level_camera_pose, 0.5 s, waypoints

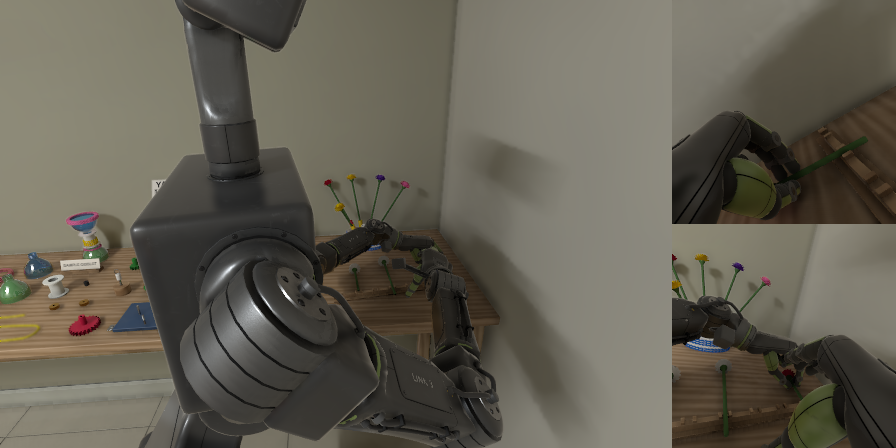R 185 522 829, -24 75 62, 42 -49 76, 96, tips 15 -12 123, 21 106 124, 4 106 125, -13 107 122, -28 104 102. L 281 612 1007, 50 86 -12, -87 49 -5, 4, tips 15 -37 124, 24 -56 125, 6 -56 125, -9 -40 65, -21 -39 59. Base. Camera 637, -2 41 91, 100 4 0
R546630457476575562542451576096t500500500i500500500m500500500r500500500l500500500 L570653502550586488413549495004t500500500i500500500m500500500r500500500l500500500 B500500500

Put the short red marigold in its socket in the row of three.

L570653502550586488413549495014t500506501i500495501m500495501r500500501
